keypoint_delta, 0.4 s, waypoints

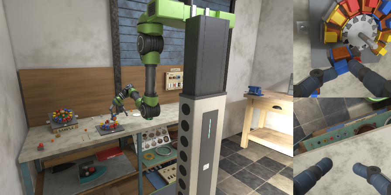R 534 321 1419, -1 100 0, -96 -1 -27, 66, tips 0 -21 146, 12 104 128, -12 21 147. L -258 420 1176, -31 95 -3, -82 -28 -49, 56, tips 0 16 147, 12 -104 128, -12 -11 144. Base. Camera 519, 0 23 97, 100 1 0

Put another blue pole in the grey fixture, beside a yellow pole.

R500500500495501498504501501t500500500i500500500m500500500 L491501502531514506505496500t500489496i500501501m500512495 B500500500
